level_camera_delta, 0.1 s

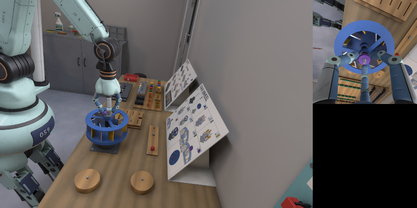R -145 394 616, 2 100 -1, 98 -2 -21, 36, tips 0 -26 147, 23 13 147, -22 13 147. Base. Camera 569, 7 47 88, 99 -14 0

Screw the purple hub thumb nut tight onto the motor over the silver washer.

R500500500499445501501i499500500m500500500
